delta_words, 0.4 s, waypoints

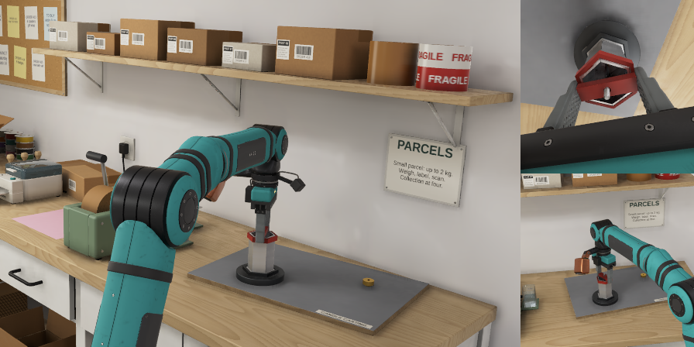R 30 485 1529, 0 100 0, -17 0 -99, 64. Camera 1471, 1 22 98, 100 -5 0

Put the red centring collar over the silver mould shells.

R right 1 down 1 open 14
